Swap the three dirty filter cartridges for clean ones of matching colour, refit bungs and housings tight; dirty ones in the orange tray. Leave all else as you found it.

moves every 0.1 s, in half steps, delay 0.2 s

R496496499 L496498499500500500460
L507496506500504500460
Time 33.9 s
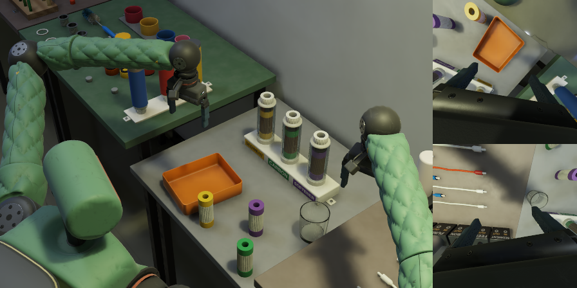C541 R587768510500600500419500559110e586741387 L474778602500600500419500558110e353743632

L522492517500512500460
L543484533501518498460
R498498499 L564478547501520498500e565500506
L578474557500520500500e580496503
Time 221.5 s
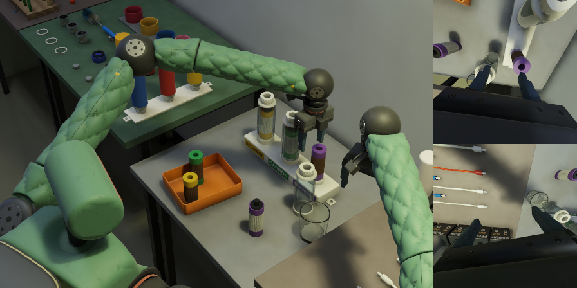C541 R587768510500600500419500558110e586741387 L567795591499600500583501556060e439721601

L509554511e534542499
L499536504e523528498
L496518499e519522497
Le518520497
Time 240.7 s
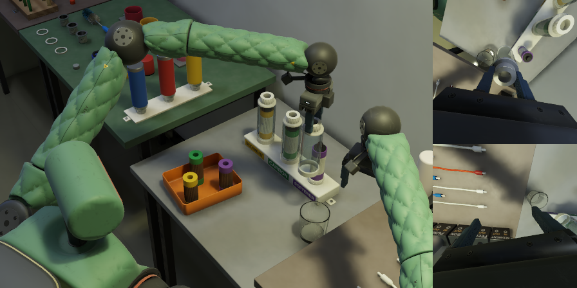C541 R587768510500600500419500558110e585741387 L563764577500600499552501585043e435704589

L533464569502476499500
L535484570501478498500
L526500557
L515508535500496500500
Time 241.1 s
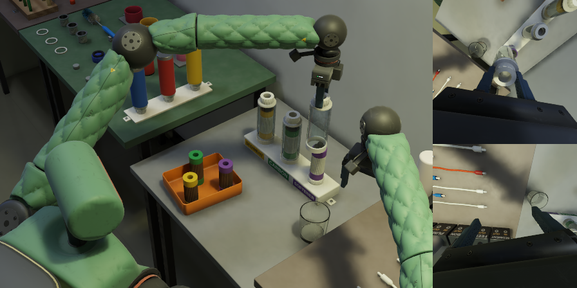C541 R587768510500600500419500558110e586740387 L569753590500600500536500593043e441704585

L504506516
hold
hold
hold
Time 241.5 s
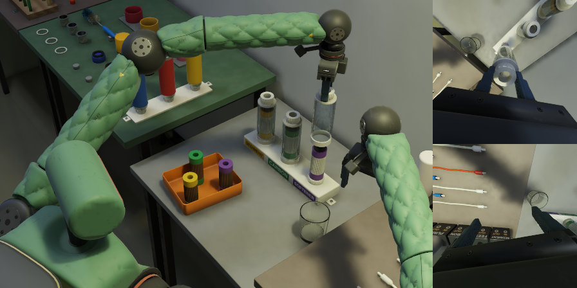C541 R587768510500600500419500558110e585741387 L573755597500600499533501595043e446708585

L496512499
L496530499
L496544501
L496550501
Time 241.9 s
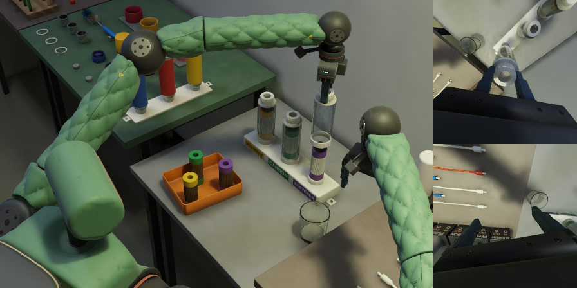C541 R587768510500600500419500558110e585741387 L573757596500600500533501594043e446709585

L496566499
L496582499
L496592499
L496590499
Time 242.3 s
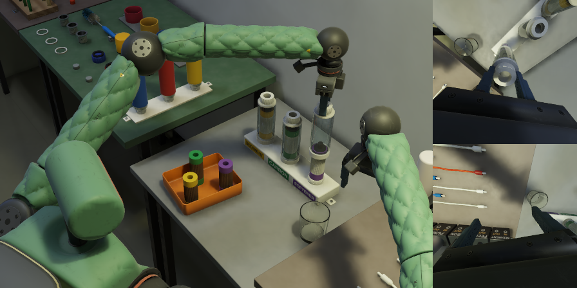C541 R587768510500600500419500558110e585741387 L573770596500600500533500594043e445712589

L496576499
L496556499
L496534499
L494524498
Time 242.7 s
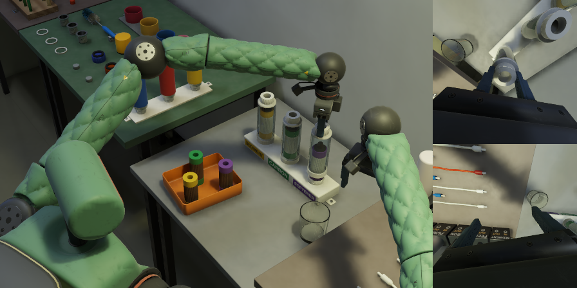C541 R587768510500600500419500558110e585741387 L573788596500600500533501594043e446718593

L496514501
L498512501
L498506499
hold
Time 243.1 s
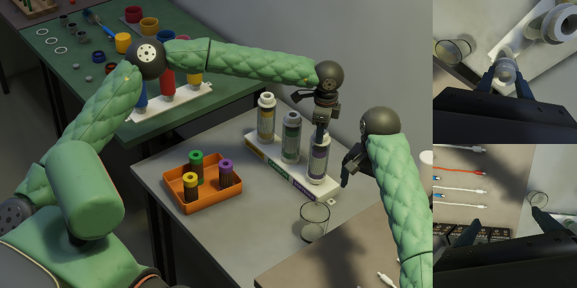C541 R587768510500600500419500558110e585741387 L573793596500600500533501594043e446720595

hold
L498502499501546498500e515524504
L498502499501592498500
L498502501501612498500
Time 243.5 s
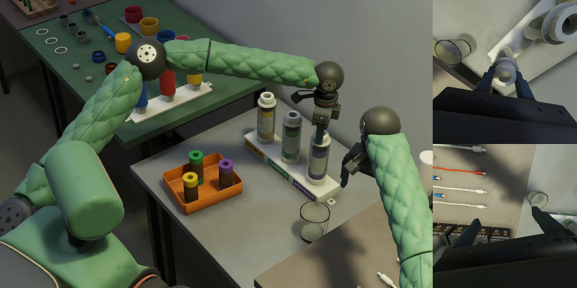C541 R587768510500600500419500558110e585741387 L573794596500600500535500593043e446720595

L498502501501614498500
L498502499501614498500
L498502499501614498500
L498502499498616499500
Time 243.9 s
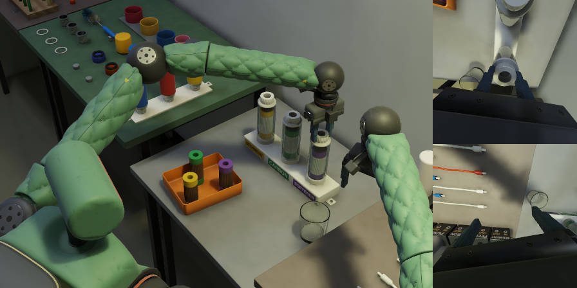C541 R587768510500600500419500558110e585741387 L573794596499600500587500549043e446726599

L498502499498614499500
L498502499498614499500e516542511
L498502499498614499500
L498500499498616499500
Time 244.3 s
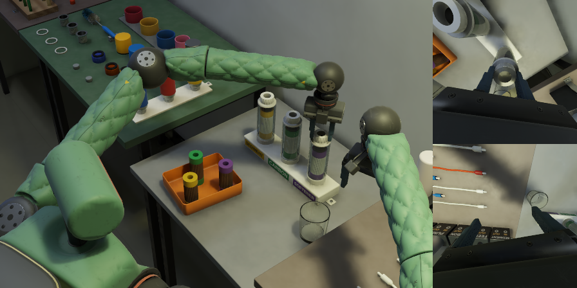C541 R587768510500600500419500558110e585741387 L573794596500600501591500460043e445733604

L498500499498616499500
L498500499500616500500
L498500499500614500500
L498500499499616502500
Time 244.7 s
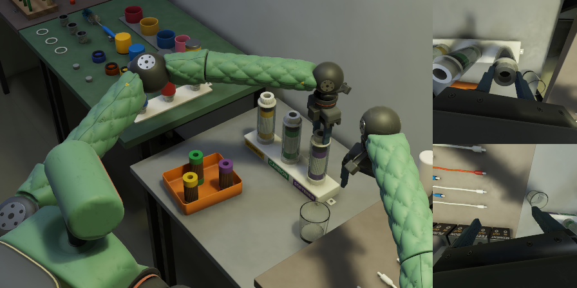C541 R587768510500600500419500558110e586741387 L573794596500600501532500405043e445739607

L498500499499614502500e517532498
L498500499500612500500
L498500499500614500500
L498500501500614500500
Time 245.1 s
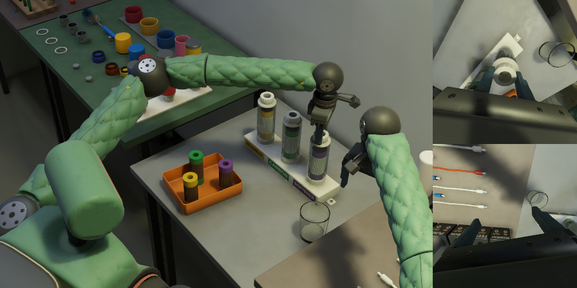C541 R587768510500600500419500558110e586741387 L573794596500600500461500408043e446744609

L498498499500616500500
L498498499500616500500
L498498499500614500500
L498498499500614500500e521522493
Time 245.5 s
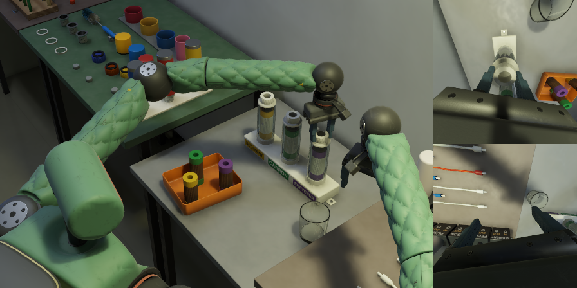C541 R587768510500600500419500558110e586741387 L573794596500600500403500477043e446749610

L498498499500612500500
L498498499500612500500
L498498499500614500500
L498498499502614501500
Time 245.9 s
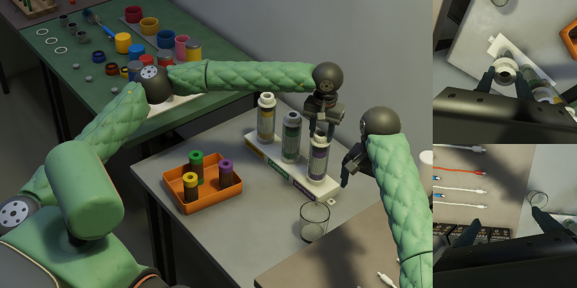C541 R587768510500600500419500558110e585741387 L573794596500600500417500556043e447752611

L498498499502608501500
L498496499502570501500
hold
hold
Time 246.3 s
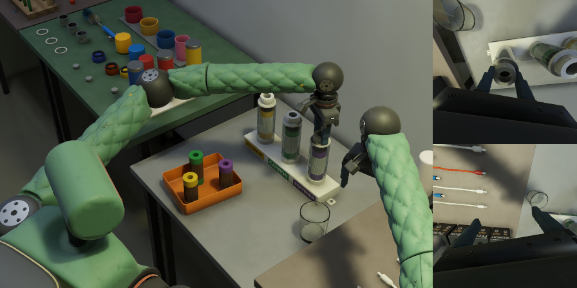C541 R587768510500600500419500558110e585741387 L573794596500600500480500598043e447756612

hold
L496496499500500500500
hold
hold
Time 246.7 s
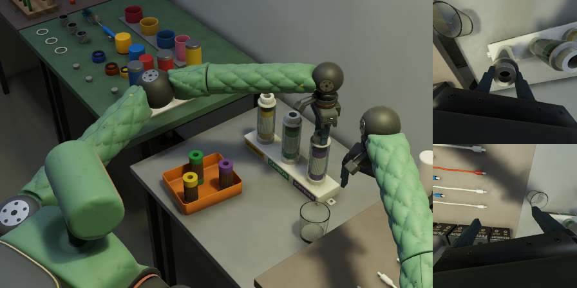C541 R587768510500600500419500558110e585741387 L573794596500600500484500599043e448757612

hold
L496496499
hold
hold
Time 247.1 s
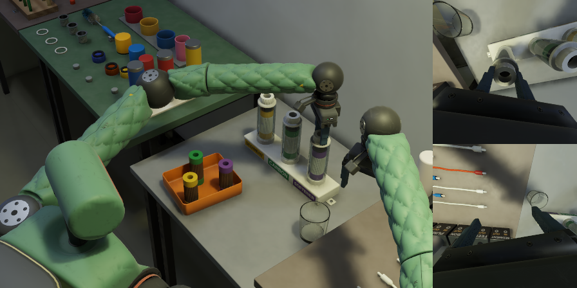C541 R587768510500600500419500558110e585741387 L573794596500600500484500599043e447757612

hold
L496496499500500500511
hold
hold
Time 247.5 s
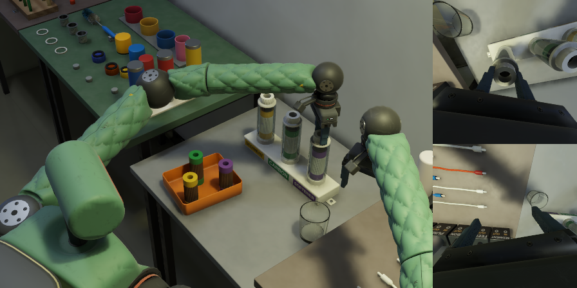C541 R587768510500600500419500558110e585741387 L573794596500600500484500599043e447757612

hold
L496498499500490500500
L498498499502450501500
L498498499502410501500
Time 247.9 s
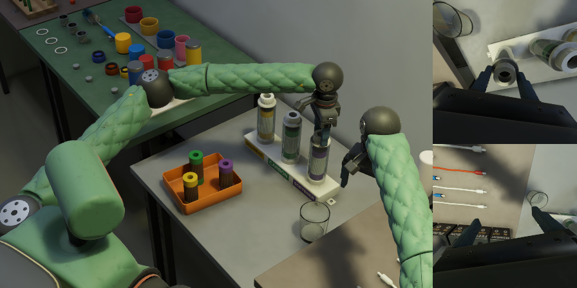C541 R587768510500600500419500558110e585741387 L573794596500600500484500599054e447756612

L498496499500392500500
L496496501501386498500
L496496501501386498500
L496496499500386500500e512490487
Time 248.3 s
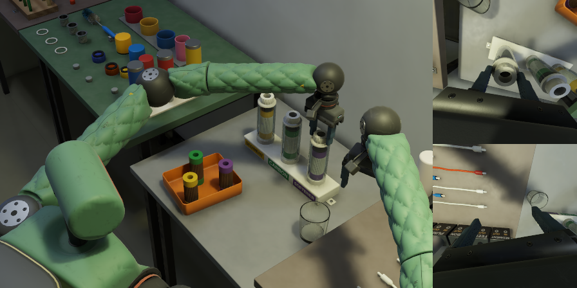C541 R587768510500600500419500558110e585741387 L573794596500600500427500569054e447755612

L498496499498388499500
L498496499500386500500
L496496499500384500500
L496496499501386498500
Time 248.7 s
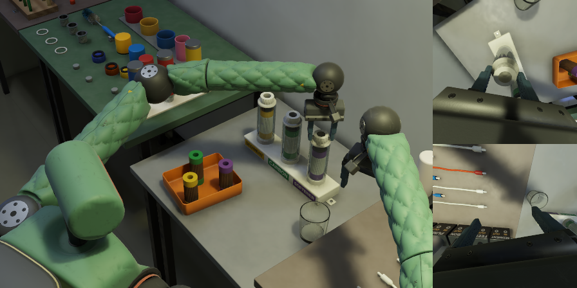C541 R587768510500600500419500558110e585741387 L573795596500600500400500492054e447751611

L496496501501384498500e514488487
L496496499500388500500
L496496499500388500500
L498498499500386500500
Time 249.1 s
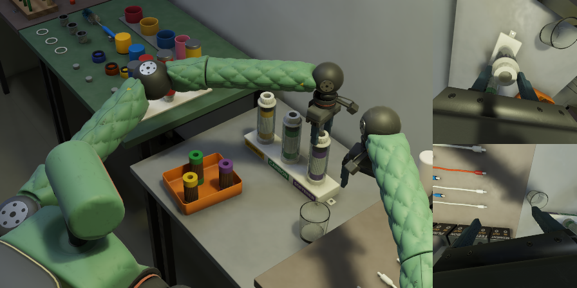C541 R587768510500600500419500558110e585741387 L573794596500600500439500421054e446747610

L498498499500386500500e513486483
L496496499500386500500
L496494499501384498500
L496496499500386500500
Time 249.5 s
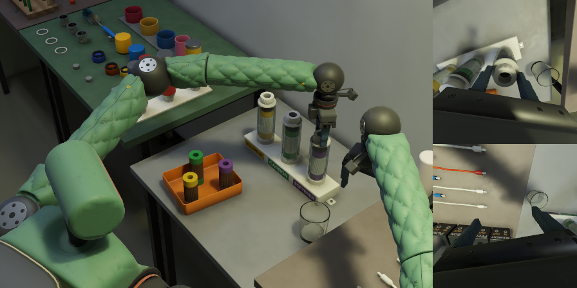C541 R587768510500600500419500558110e585741387 L573795596500600500518500402054e446743608

L496496499500386500500
L496498499500388500500
L496496501500386500500e517480478
L498496499500386500500
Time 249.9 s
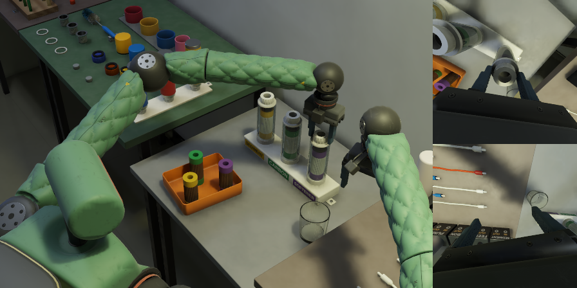C541 R587768510500600500419500558110e585741387 L573795596500600500585500448054e445737606

L496496499500384500500
L497496497500386500500
L496496499500384500500
L498496499502394501500
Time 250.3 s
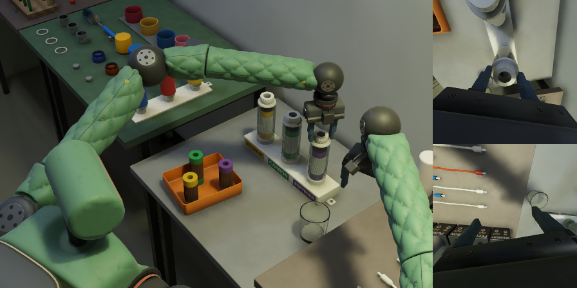C541 R587768510500600500419500558110e585741387 L573794596500600500596500528054e445731603

L496496501500432500500
L496496499500468500476
L496498501500490500500
L498498499500496500500
